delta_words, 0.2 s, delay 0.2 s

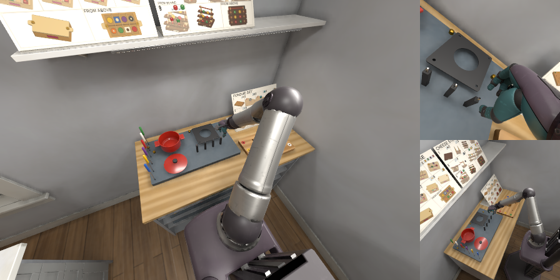R 83 694 661, -1 100 3, -38 -3 93, 21, tips 15 22 125, 16 72 125, 6 44 75, -10 40 66, -21 39 60. Base. Camera 832, 0 76 65, 100 0 0

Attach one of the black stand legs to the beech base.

R left 4 down 3 ccw 1 open 1t500500500i500501500m500500500r500500500l500500500 B500500500
